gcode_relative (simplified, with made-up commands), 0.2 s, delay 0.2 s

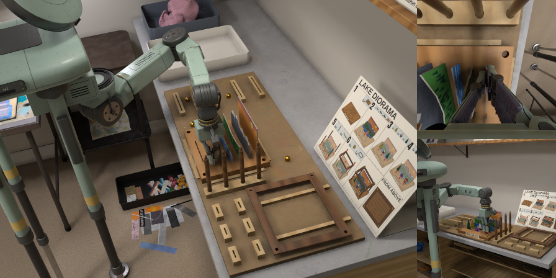R 513 -231 71, 0 0 -100, -99 14 0, 2. Base. Camera 117 -1370 1126, 25 73 -63, 92 -39 -9

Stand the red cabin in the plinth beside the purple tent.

G91 G1 X0.4 Y-0.1 Z-4.9 A0.0 B0.0 C0.0 S0.0
